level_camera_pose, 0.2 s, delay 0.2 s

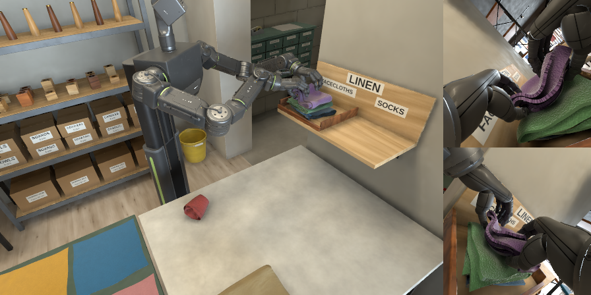R 306 509 1056, 59 81 -3, 80 -59 -14, 30, tips 12 18 105, 18 60 105, 3 60 105, -11 59 102, -23 61 92. L 369 509 1105, 35 80 -48, -47 60 65, 27, tips 13 -19 105, 18 -59 106, 3 -59 105, -11 -59 102, -23 -61 92. Base. Camera 907, -4 58 81, 100 8 0
R577627514559581497580441486030t500500500i500500500m500500500r500500500l500500500 L592627526535580452453560565027t500500500i500500500m500500500r500500500l500500500 B500500500

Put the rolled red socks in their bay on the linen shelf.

R576627515559581497580441486031t501500500i500501500m500501500r500501500l500502500 L591627528535580452453560565029t500501500i500499500m500499500r500498500l500499500
